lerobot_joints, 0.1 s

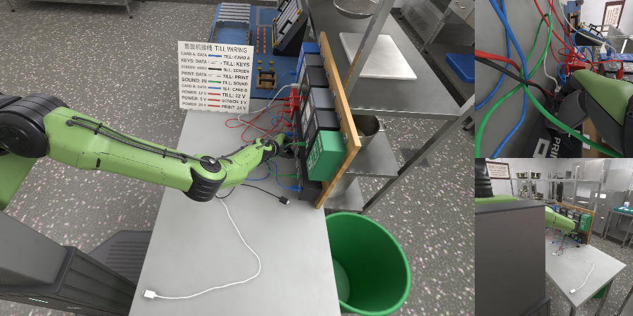R joints -17 65 60 -13 20, 357 -773 874, 0 -79 -62, 100 0 0, 7, tips 15 32 124, 17 62 125, 7 46 62, -10 43 56. Torso joints 747. Base. Camera -253 -553 1628, 61 -1 -79, 2 -100 2
{"j1.pos": -17.3, "j2.pos": 64.9, "j3.pos": 59.6, "j4.pos": -13.5, "j5.pos": 19.7, "grip.pos": 7, "thumb_x.pos": 15.2, "thumb_y.pos": 31.9, "thumb_z.pos": 124.2, "index_x.pos": 16.7, "index_y.pos": 62.0, "index_z.pos": 125.3, "middle_x.pos": 7.0, "middle_y.pos": 45.5, "middle_z.pos": 62.2, "ring_x.pos": -10.2, "ring_y.pos": 43.3, "ring_z.pos": 56.1, "t1.pos": 746.9, "forward.pos": 0.0, "left.pos": 0.0, "turn_left.pos": 0.0}

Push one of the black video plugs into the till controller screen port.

{"j1.pos": -16.9, "j2.pos": 64.8, "j3.pos": 59.0, "j4.pos": -13.0, "j5.pos": 19.3, "grip.pos": 0, "thumb_x.pos": 16.7, "thumb_y.pos": 51.1, "thumb_z.pos": 117.4, "index_x.pos": 18.8, "index_y.pos": 44.5, "index_z.pos": 119.0, "middle_x.pos": 6.9, "middle_y.pos": 45.6, "middle_z.pos": 62.2, "ring_x.pos": -10.2, "ring_y.pos": 43.2, "ring_z.pos": 56.2, "t1.pos": 746.9, "forward.pos": 0.0, "left.pos": 0.0, "turn_left.pos": 0.0}
